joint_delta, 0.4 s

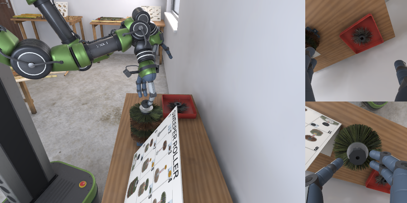R joints -43 45 60 -41 -100 -101, 593 165 232, -1 0 -100, -71 71 0, 51, tips 0 -34 145, 12 34 146, -12 34 147. L joints 30 17 112 -11 -85 -136, 561 480 273, 35 -13 -93, 34 94 0, 126, tips 0 84 140, 12 -83 141, -12 -83 141. Torso joints 703. Base. Camera 802 -397 601, -26 80 -54, 94 33 3

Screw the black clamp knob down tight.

R552459684505460323505t500497500i500502500m500502500 Lt500500500i500500500m500500500 B500500500
